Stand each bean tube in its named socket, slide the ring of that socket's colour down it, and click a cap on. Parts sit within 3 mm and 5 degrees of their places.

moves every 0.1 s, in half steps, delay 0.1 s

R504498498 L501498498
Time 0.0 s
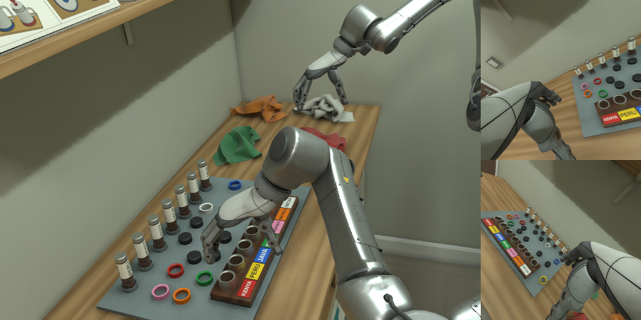C529 R540622541500600500400500508104t509490633i525612635m507613635r489613631e650550558 L482637417500600500600500492104t509510633i525388635m506387635r489387631e534619336

B501497495
B504489484
B508479468
B512468453
R501504513 B514460441
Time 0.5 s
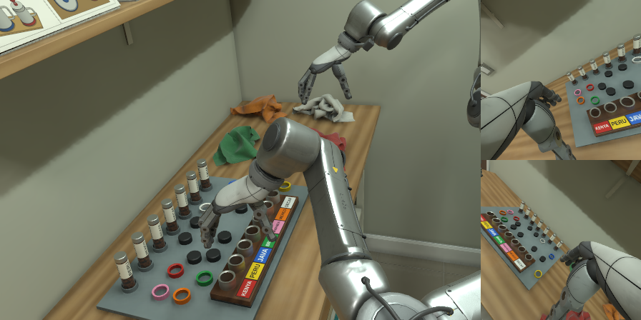C529 R547621557500600500401500517104t509490633i525612635m507613635r489613631e659550566 L479637438500600501599500483104t509510633i525388635m506387635r489387631e524619354

L504498508 B516454433
B517452429
B517451428
B515454432
B513460440
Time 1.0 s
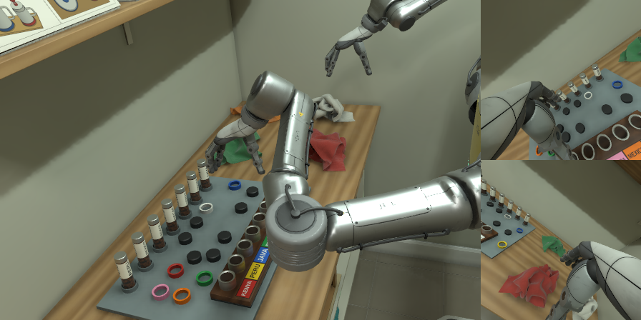C529 R574622602500600499408500539104t509490633i525612635m507613635r489613631e681550582 L480637502500600500592500461104t509510633i525388635m506387635r489387631e506619402

B511468451
B508477466
B505488482
hold
hold
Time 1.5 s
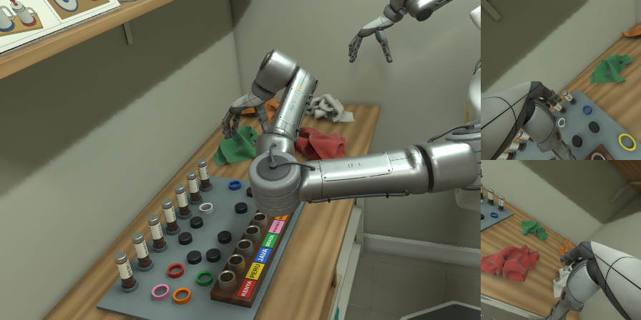C529 R594622624500600499414500551104t509490633i525612635m507613635r489613631e701550590 L488637537500600499586500449104t509510633i525388635m506387635r489387631e500619440

hold
hold
hold
hold
hold
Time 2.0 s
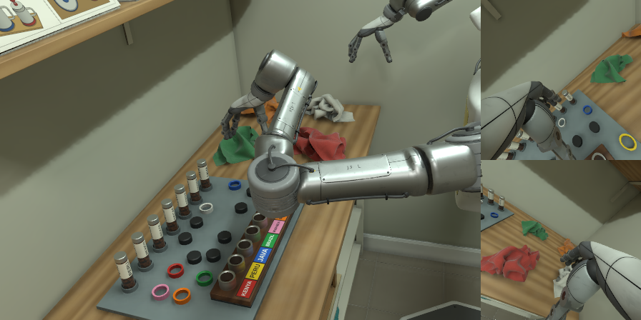C529 R594622623500600499414500550104t509490633i525612635m507613635r489613631e701550590 L488637537500600500586500450104t509510633i525388635m506387635r489387631e500619440

hold
hold
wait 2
Lr500503500
Lr499526500
Li501500500r499558481
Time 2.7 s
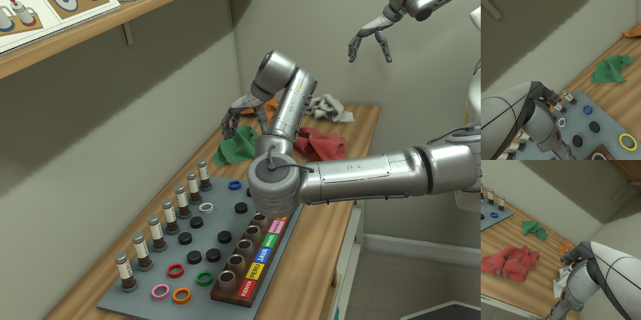C529 R594622623500600499414500550104t509490633i525612635m507613635r489613631e701550590 L488637536500600500586500450104t509510633i525388635m506387635r489388631e500619440

Lr500562454
Lr501538446
Lr502512464
Lr501502487
Lr501500493
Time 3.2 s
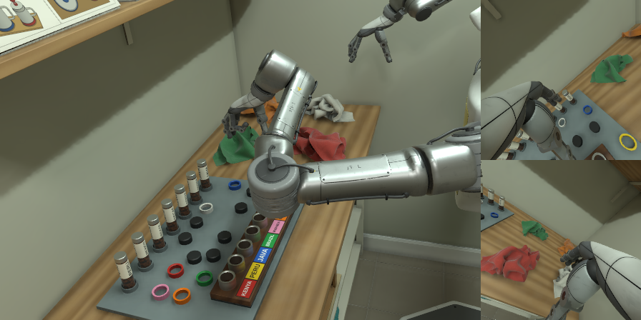C529 R594622623500600499414500550104t509490633i525612635m507613635r489613631e701550590 L488637536500600500586500450104t509510633i526388635m506387635r489457576e500619440

L498500496t501496501i500503501m500502500
L487504491t501493501i500506501m500506500
L475510487t502490500i500509500m500509500
L464514481500498500500t502490500i500510500m500510500
L456518478t502490500i500509499m500510500
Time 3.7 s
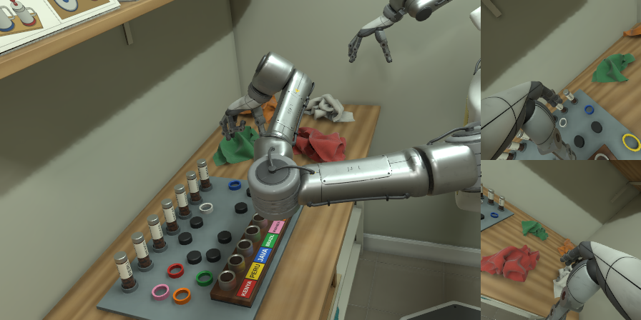C529 R594622623500600499414500550104t509490633i525612635m507613635r489613631e701550590 L484639535500600500586500450089t510501634i526396636m506395635r490456571e500620438

L449520475500496500500t502490500i500510500m500511500
L444520474502496501500t502490500i500510500m500511500
L443522473502496501500t502489500i500510500m500511500
L441524472502496501500t502490500i500511500m500511500
L440524471500494500500t500498500i500501500m500502500
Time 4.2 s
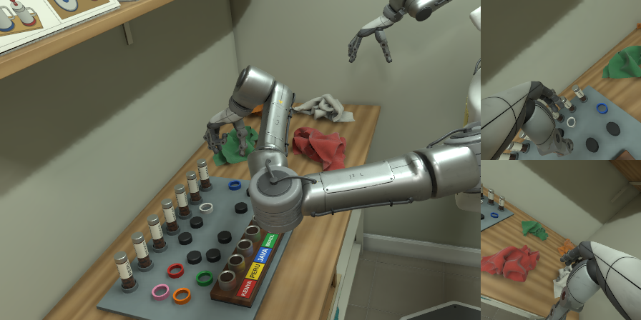C529 R594622623500600499414500550104t509490633i525612635m507613635r489613631e701550590 L470644529500600500588500452057t513485634i526412636m506412635r490456571e500624431

L438526470500494500500t501486498i499507499m500507498r500500498
L438524473502494501500t500501500i500502500m500502500r499500500
L438526473t500499500i500504500m500504500
L438526470500496503500t500492499i500505500m500505500r499500500
L438524470500494503500t500500501i500501500m500501500r500500501e501506496
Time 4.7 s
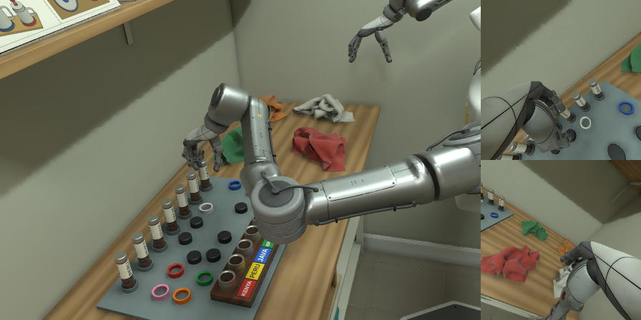C529 R594622623500600499414500550104t509490633i525612635m507613635r489613631e701550590 L454651523501600500590499456045t514479634i525418635m506418635r489456571e501626428

L440524471500494500500t500493499i500504499m500503499r501500500e500502500
L441522472500496500500t499505501i500498500m500498501r501500501e499504504
L443522473500496503500e499506504
L446522476500496503500
L450520476502496501500
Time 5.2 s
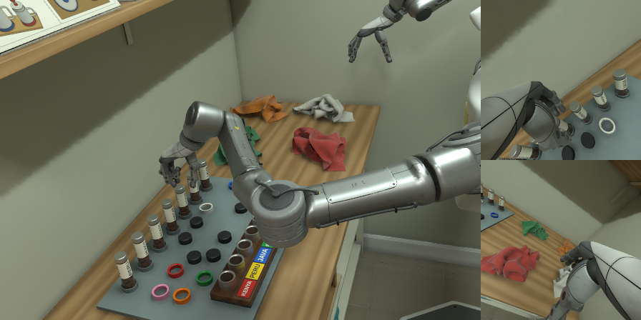C529 R594622623500600499414500550104t509490633i525612635m507613635r489613631e701550590 L438658516501600500592499460041t514477634i525420635m506420635r490456571e501627428

L455518477t500501500
L463514483500498503500
L472510487
L486504492
hold
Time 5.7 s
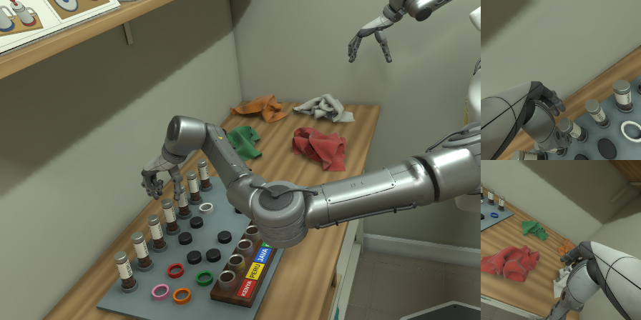C529 R594622623500600500414500550104t509490633i525612635m507613635r489613631e701550590 L426663511500600500592500462043t514479634i525419635m506419636r490456571e501629429

hold
hold
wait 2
L504496498
hold
hold
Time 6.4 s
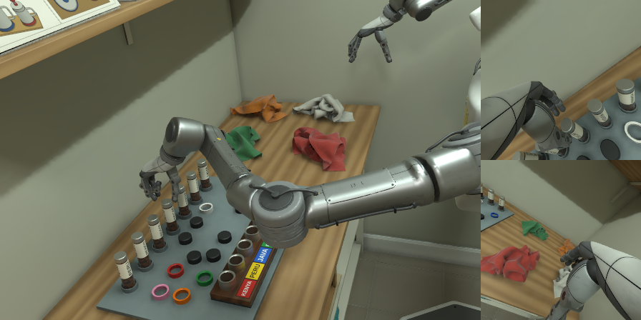C529 R594622623500600500414500550104t509490633i525612635m507613635r489613631e701550590 L426663510500600500592500462043t514479634i525419635m506419636r490456571e501629429

hold
L501520498t500497500i500502500m500503500
L500538500t501494500i500505500m500506500
L500540500t502491500i500508500m500509500
L500526497i500510500m500506500
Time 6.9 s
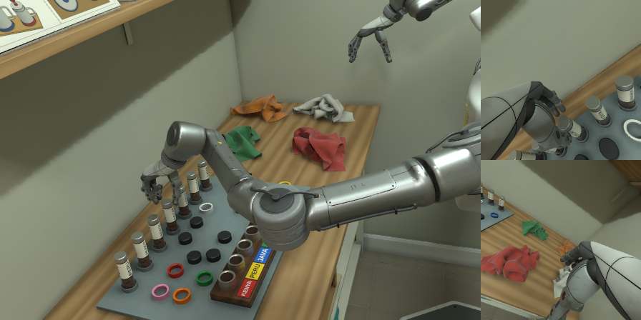C529 R594622623500600500414500550104t509490633i525612635m507613635r489613631e701550590 L426668511500600500592500462036t514475634i525423635m506424636r490456571e501632429

Li500504500m500506500
Lt501496500i500505500m500505500
Lt500493498i500502499m500503498r500500499
Lt502480494i499509498m500508496r500500497
Lt503470488i498513495m500513493
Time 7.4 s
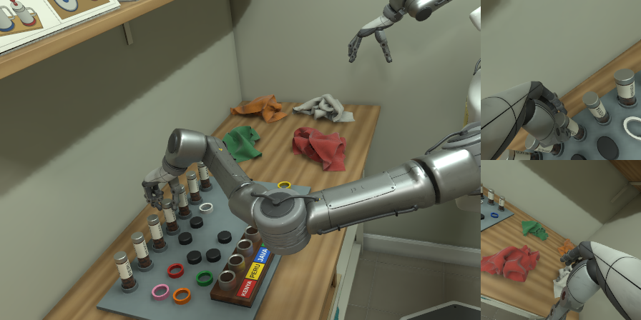C529 R594622623500600500414500550104t509490633i525612635m507613635r489613631e701550590 L426670510500600500592500462024t515470634i526430635m506430635r490456571e502633429

L503494500t502473490i498513496m500513495r500500497
L509474501t501481494i498511497m500511496r500500497
L518452503t501484495i499510497m500510497r500500497
L546442508t501484495r500500497
L574446514t501484496m499509497r500500497
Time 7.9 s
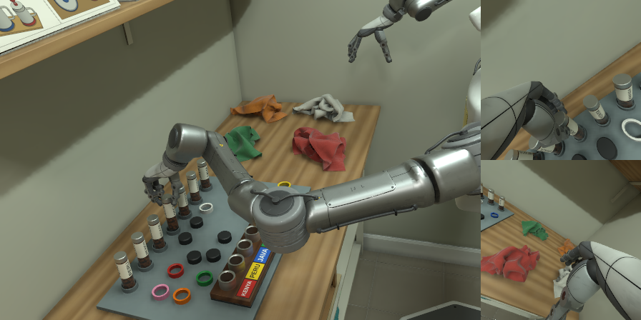C529 R594622623500600499414500550104t509490633i525612635m507613635r489613631e701550590 L428664511499600500593501462022t516468634i526430635m507430635r490456566e501630427

L596458520t501484496i498509498r500499497e500486483
L607470523t501481494i498509497m499510496r500499497e501490486
L611480524500500497500t502479493i498510497m500510496e500496493
L613484525t502479493r499499498
L613486525t501480494
